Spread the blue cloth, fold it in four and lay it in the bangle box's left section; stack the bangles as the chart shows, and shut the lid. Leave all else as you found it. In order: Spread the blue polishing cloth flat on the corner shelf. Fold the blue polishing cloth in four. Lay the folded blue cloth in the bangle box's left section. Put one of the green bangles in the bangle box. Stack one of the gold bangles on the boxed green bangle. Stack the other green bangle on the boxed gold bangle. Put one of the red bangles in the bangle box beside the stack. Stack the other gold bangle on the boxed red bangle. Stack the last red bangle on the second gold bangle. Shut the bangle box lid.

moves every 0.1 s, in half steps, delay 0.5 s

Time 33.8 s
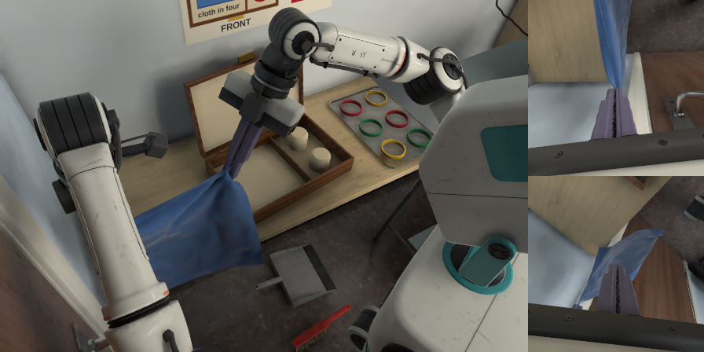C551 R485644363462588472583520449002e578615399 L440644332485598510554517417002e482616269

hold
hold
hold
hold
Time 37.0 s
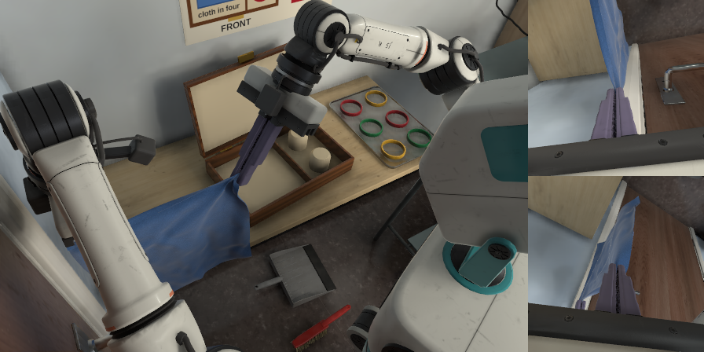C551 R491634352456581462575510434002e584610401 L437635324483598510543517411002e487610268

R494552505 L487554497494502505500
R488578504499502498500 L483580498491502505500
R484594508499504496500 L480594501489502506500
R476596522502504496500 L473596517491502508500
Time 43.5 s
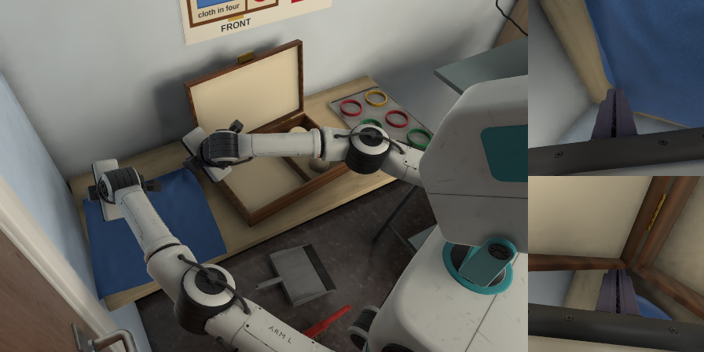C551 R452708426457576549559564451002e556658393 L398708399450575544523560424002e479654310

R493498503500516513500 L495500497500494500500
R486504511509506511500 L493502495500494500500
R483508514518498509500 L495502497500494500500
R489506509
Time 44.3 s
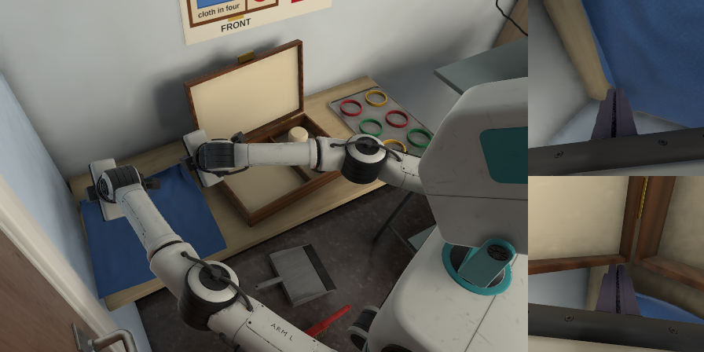C551 R449707428456569558537573442002e554661389 L397708397447575541528560425002e480655312

hold
hold
hold
hold
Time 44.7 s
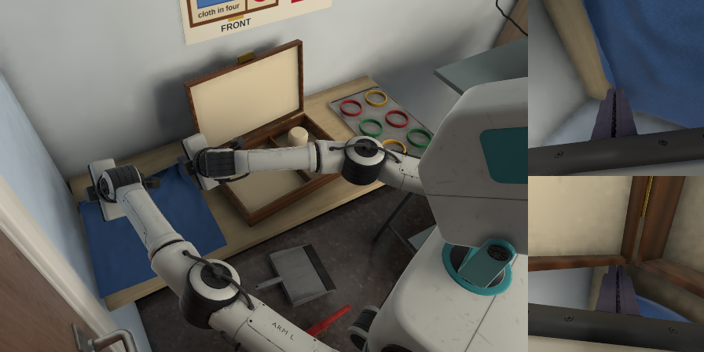C551 R448707429453564561536577447002e554662390 L396709397447575540529560426002e480655313

hold
hold
R495498504501500502500 L495502504501502502500
R491492508503500503500 L489496512504504505500
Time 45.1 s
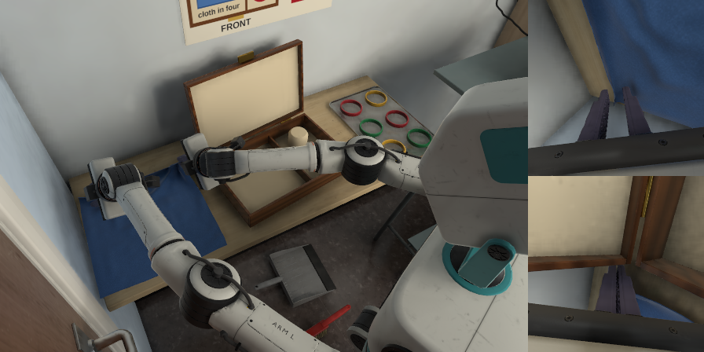C551 R448707429453564561536577447002e554662390 L396707397446574540529561426025e480655313

R486492511508500506500 L481492524510506512500
R484494513510498510500 L477492532516510520500
R491492502 L485482520515510519500e480488470
R500478487499496498500 L501466504509508511500e480464462
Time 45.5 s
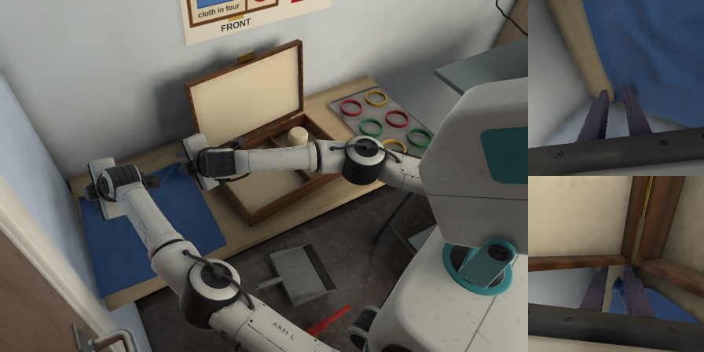C551 R448707429453564561536577447026e554662390 L396707397446574540529561426025e480655313

R510466471492492494500 L513452484
R517468461490492490500 L522456470
R520474458483490488500 L522468461492502494500
R521482452476484489500 L522480457481504487500
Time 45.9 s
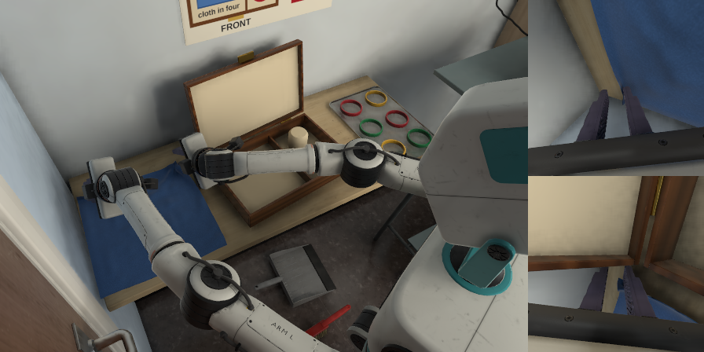C551 R445706431450559563533581451026e554663389 L393706402442566548519568429025e480657312

R522486448473482489500 L523488453476506483500
R527486442471482487500 L524490444476506483500
R528482436470482488500 L526492437476506483500
R529484438470482488500 L526492437476506483500
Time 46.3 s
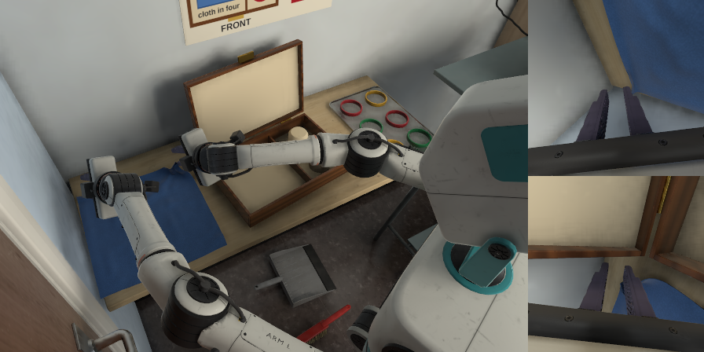C551 R447700426450563559538577449026e556658393 L395698400441561552513572431025e476647302

R529490438471482487500 L527494442476506483500
R529492438471482487507 L526498440476506483507
R529496438471482487500 L525502439476504483500
R529500438473484489500 L525502439476504486500
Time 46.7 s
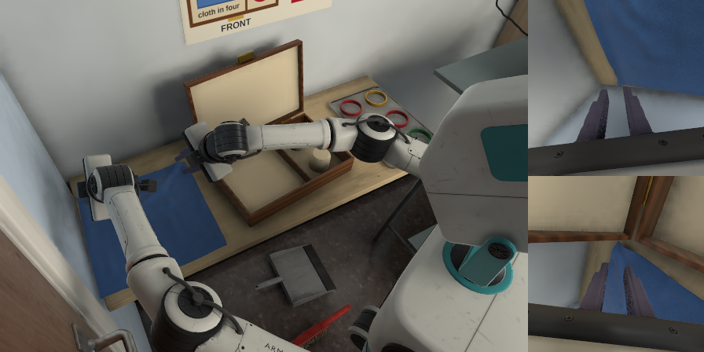C551 R452696414450577539551563442026e560654399 L400694389449574544518559421025e475641296

R536504427471488487500 L530506426476500489500
R544508415472492484500 L536514411474496490500
R546516408470492483500 L538518404473496489500
R545522409470492483500e495532497 L538524404471496490500e500482462
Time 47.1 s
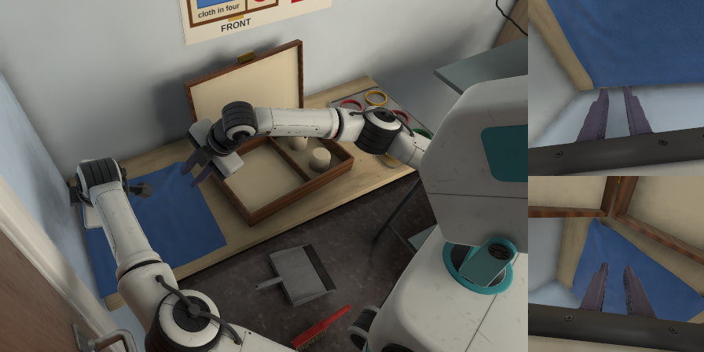C551 R458694401453587514564545438026e562652403 L405693375461586532520542411025e475638292

R538522423477494485500 L532524419475496492500
R529516440483496488500 L525518439482496494500
R518510465488498492500 L514512463489498496500
hold
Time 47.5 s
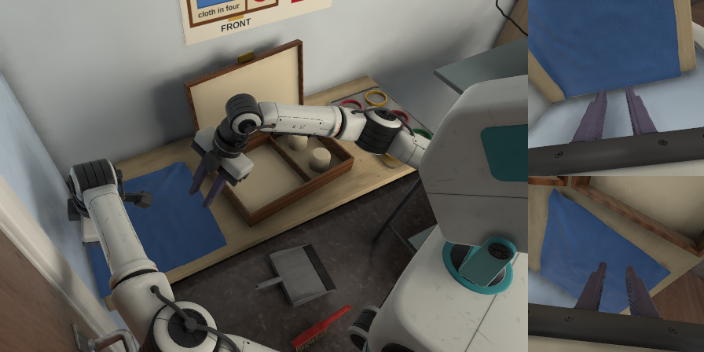C551 R466694384462592491574525437033e563654404 L412694359469594515522523405032e474635286

hold
L500500500
hold
R499514498 L499514498
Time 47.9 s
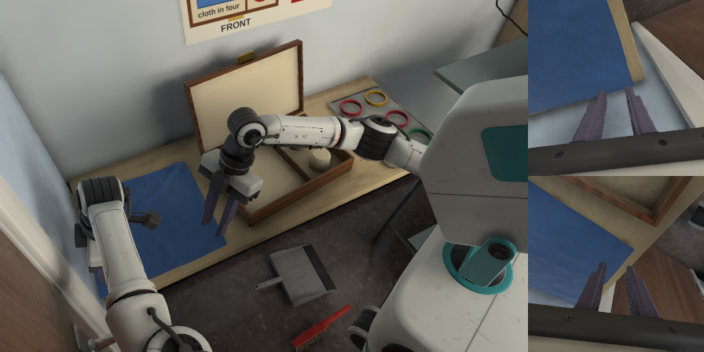C551 R474698369471592475578507438033e562660404 L419698343474596500525507403032e474632278

R496534495 L500532497
R496544495 L500544497
R498542494 L500544497
R499536496 L499536498
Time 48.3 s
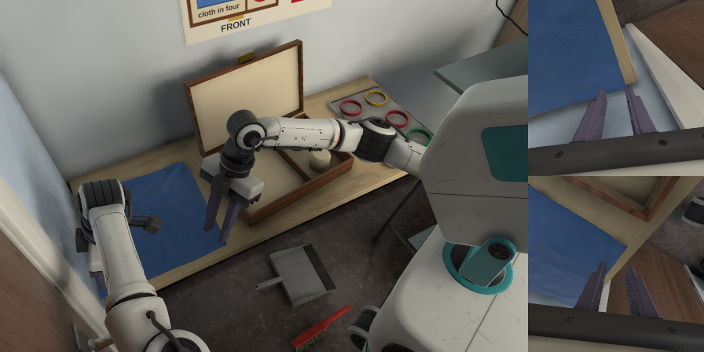C551 R475699366474592471578503438033e562661404 L420699340475597496526503403032e474632277

R499532498500500500491 L500532500500500500492
R500520503 L500522500
R500508500500502500483 L500508500500502500484
R497506503 L500508500
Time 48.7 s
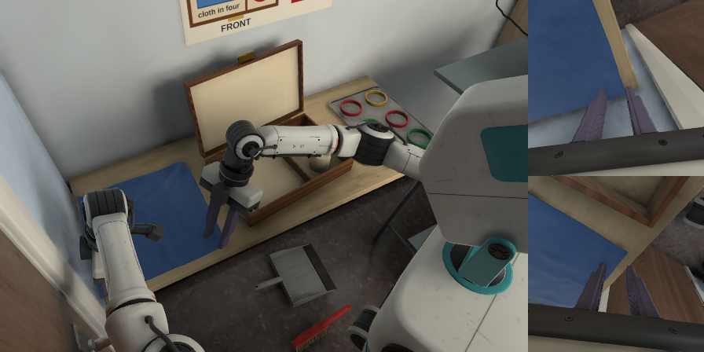C551 R475706365474592471578503438033e562664404 L420706339475597496526503403032e473634276

R495506504500498500491 L498508504499500498492
R494506505 L498508507
R492506506499500498495 L498508507497500500495
R491506508499502498495 L496508508
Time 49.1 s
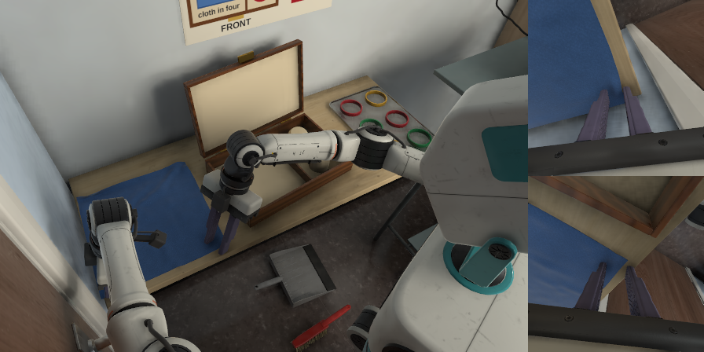C551 R475711365474592471578503438030e562667404 L420711340475597497525504403017e472637276

R492506506 L496508508
R491506508502500499500 L498508510
R491506508 L498508510
R494506505 L498508510
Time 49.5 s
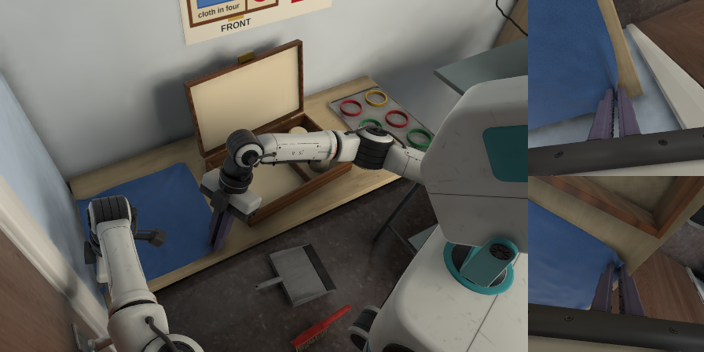C551 R474711366473592471578503438003e562667404 L420711341475597497525503403002e472637277

hold
hold
L500508500
hold
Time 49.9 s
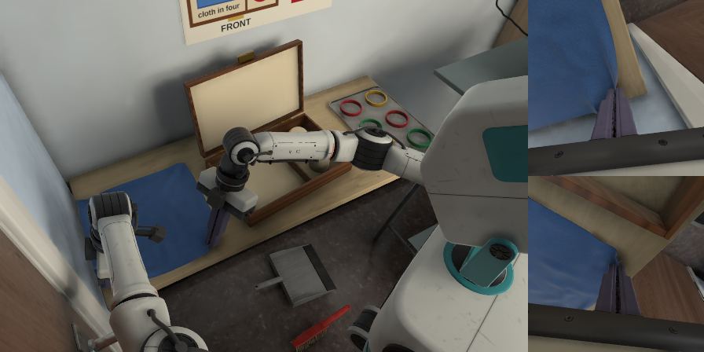C551 R472711367474592471578503438002e561667402 L419711342474597496525502403002e472637280

hold
R503504497 L505506493
R511502491 L513504484
R517500483 L519502476
R519498479 L521500475
R518496480 L520498474e496504467
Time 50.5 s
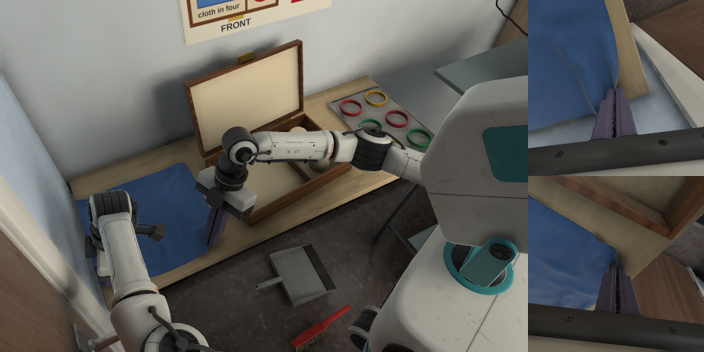C551 R472711367474592471578503438002e561666402 L419711343474597496525503403002e472637281

R516496482 L519496476
R511496486 L513496484
hold
L502500499
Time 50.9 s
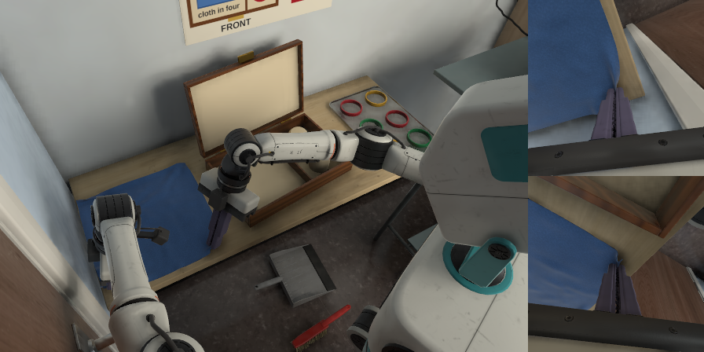C551 R474711365474592471578503438002e562667403 L421711341474597496525503403002e472636277

hold
hold
R493488511504502502500 L496488511504500502500
R480470526508504504500 L488470530510498502500
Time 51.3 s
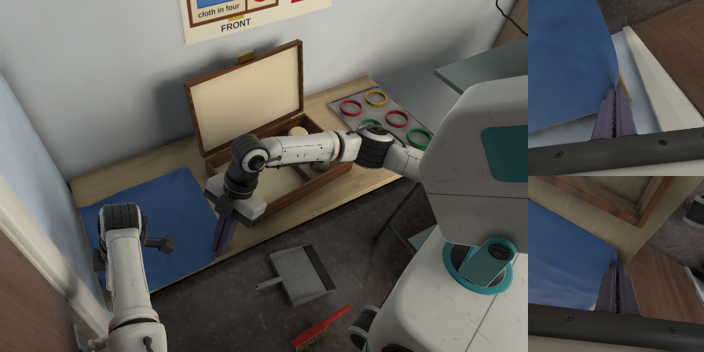C551 R477710361474592471578503438002e563668405 L425710336474597496525503403002e472637270

R470450545513506507500 L480448552515496506500
R460436561519506510500 L473434568520494509500
R454438576526508513500 L468436581524494511500
R447448587530510514500 L461446591527492511500
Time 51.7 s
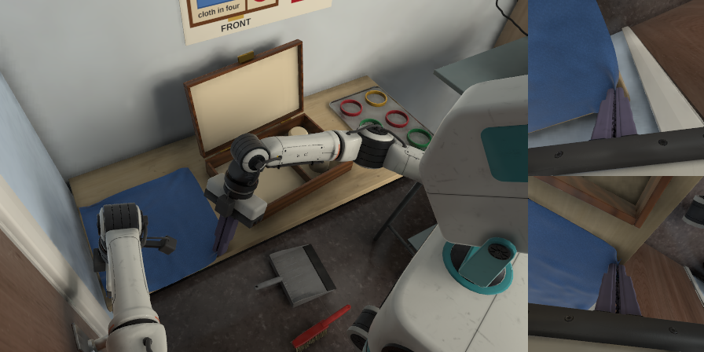C551 R477710361474592471578503438002e563667405 L425710336475597496525502403002e472636270

R445468594531512516500 L454468599531492513500
R446492601531512516500 L450490600533492515500
R448518601530512514500 L447516597530492514500
R453538598527510514500 L449536593529492513500
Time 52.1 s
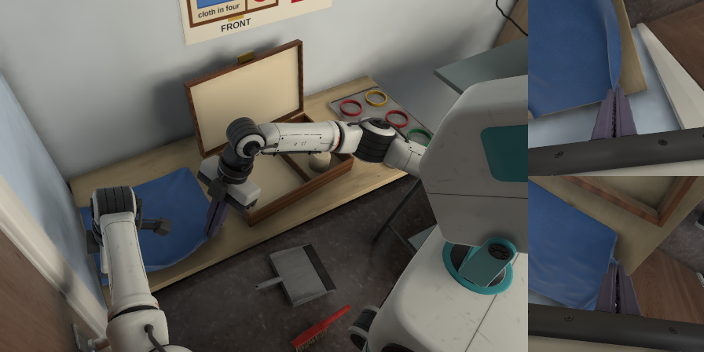C551 R471700371468593481575513435002e561659403 L421700346471596505528513405002e473634274

R458554591524508514500 L453552585526494513500
R463562584523508512500 L454560576522496511500
R470556568518506509500 L462554564518496509500
R478544552513504507523 L471542547513496507524
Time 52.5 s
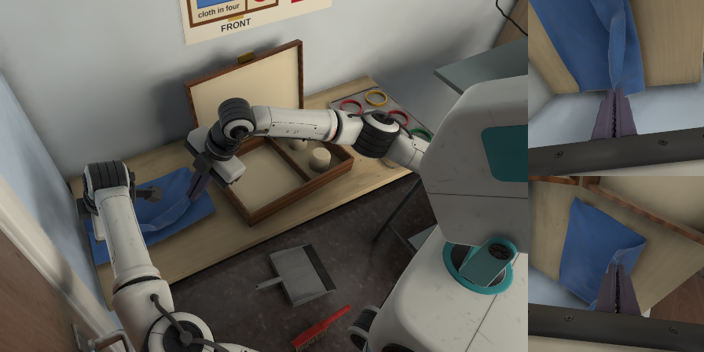C551 R461692388459591502569532435002e559651398 L413692364464591521531533411002e473636285

R487526531509504505500 L483524527509498505500
L493510511
R498502501
hold
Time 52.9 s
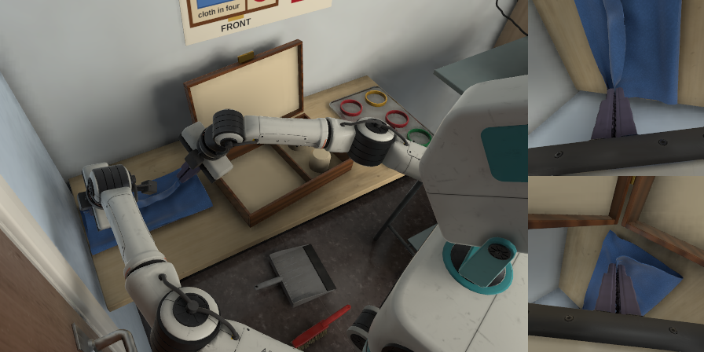C551 R450702411451584524559552439002e558656397 L401702385454581537532553422002e474647298

R498502504 L495504504500500500500
R493496511500500500500 L492496512501500502500
R490494519501500502500 L489492524505500506500
R488494523503500503500 L485492535512500511500
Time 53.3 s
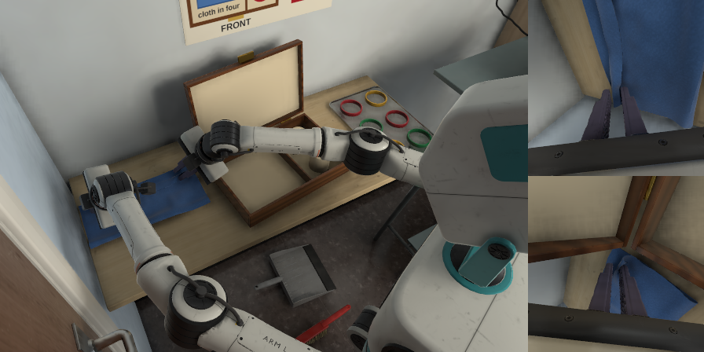C551 R447709418449581531556558441012e556660394 L397708392451577541531560426018e476653305

R497482518504500502500 L489482527512500511500
R505462503 L502462509
R513450497 L511448491503500503500
R514452491 L514454489501500502509e492458468
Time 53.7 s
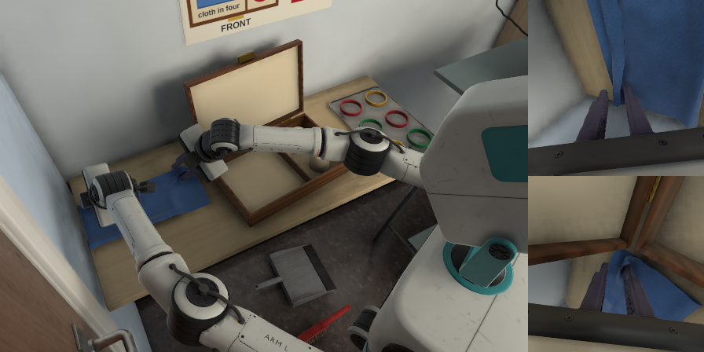C551 R447708419449580531556558441025e556659393 L397707393451576542531560427026e477653306

R522466490500496497500 L522470495502494493500
R537476485499490493500 L536482507505486483500
R560478482497482487500 L548490515508480478500
R581474473498476481500 L549490516508478475500
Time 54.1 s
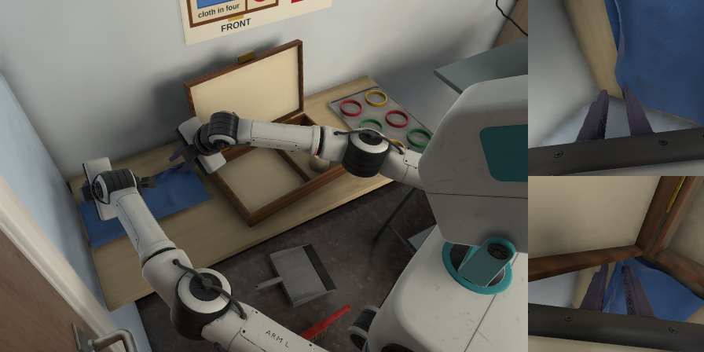C551 R446703423448579533555560442025e555657392 L395703398446570547527567431026e477653307

R593468468497472477500 L552490517508476475500
R596466466497470477500 L555490517508476475500
R598468469497470477500 L554490515510476474500
R602468474497470474540 L554488518510476474500
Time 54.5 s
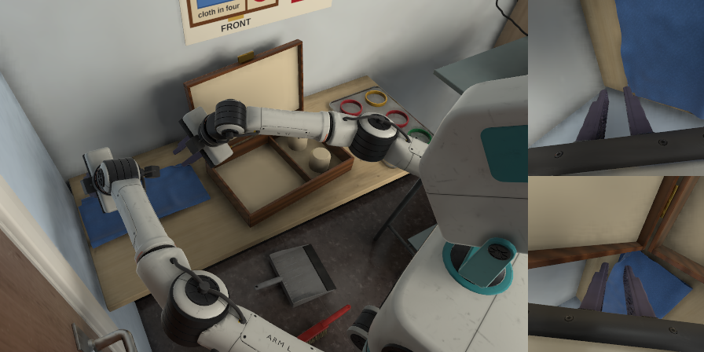C551 R451695420449580531558559444025e560653400 L400695398447572546534567434034e477646304

R603470481497470474540 L554490518507476474500
R604472488497472477540 L555492517507476474500
R596476494500470482540 L553494514509474477500
R584480499506468485540 L550496514511474478500
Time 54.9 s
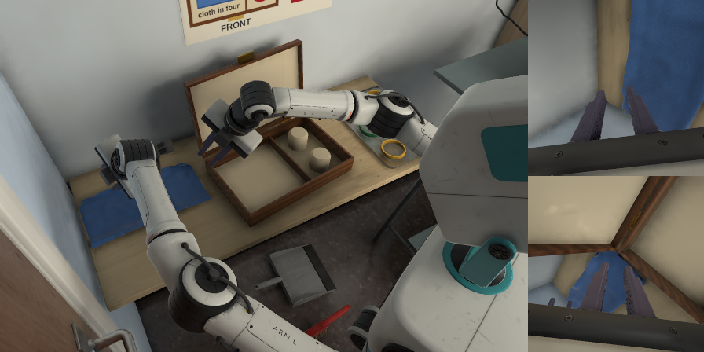C551 R470688414456587521576549457025e571649414 L412693401453578542556563446035e480642307

R576482505507466487536 L547500513511474478500
R578482511508466488500e550486524 L544504513509472480500
R582482516508464488500e560476523 L544504510509470482500
R585484519508464488500e568468520 L544504510509470482500
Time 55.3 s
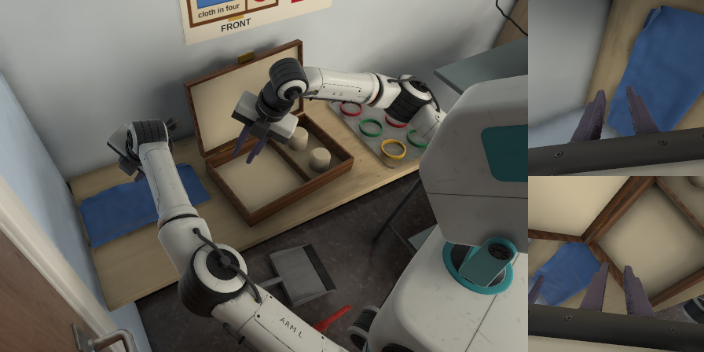C551 R492681410467594511590535475025e582645422 L424691405462584539577552463035e483640312

R585484521510466490500e571474517 L543506509510470481500
R586484523510466490500e574476515 L544508510510470481500
R587484525510466490500e573480510 L542506510510470484500
R587484525510466490500e575480506 L544506510510470484500
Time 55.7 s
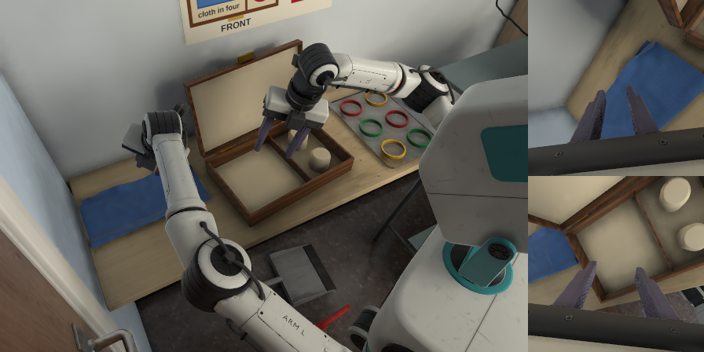C551 R510677411473596509596527500065e592643428 L434691408467586538590541484035e484638313

R587484525508466488500e572484503 L544508510510470481500
R586482523508466488500e574484499 L544506510510470481500
R585484521510468490500e573486495 L544508510509470482500
R580486522510470490500e571490492 L542508510509472482500
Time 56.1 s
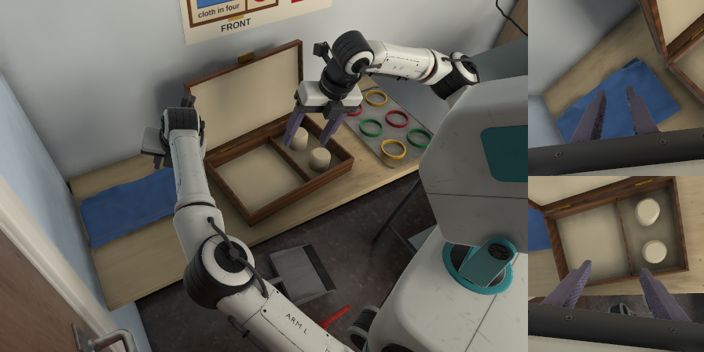C551 R526674415477597510595520524082e609638432 L443692410470588538595530505035e485636313

R566488518508474491500e552498494 L532504508507480487500
R546490512505482493500e537500495
R525494508502490496500e522496495
L497502500500500500500
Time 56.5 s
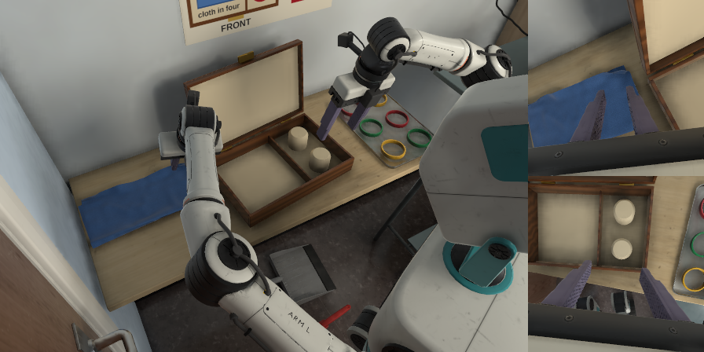C551 R545670420482598512586510549082e626634433 L452693412473588538594516529035e486634313

R500500500
L500500500
L500498500500500500480
L492510506503500500500
